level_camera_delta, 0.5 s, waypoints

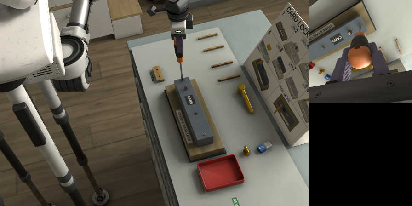R -2 891 982, 0 100 0, 4 0 100, 31. Base. Camera 2013, -7 77 64, 100 10 0

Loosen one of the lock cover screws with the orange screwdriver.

R501501499501364500492 B500500500
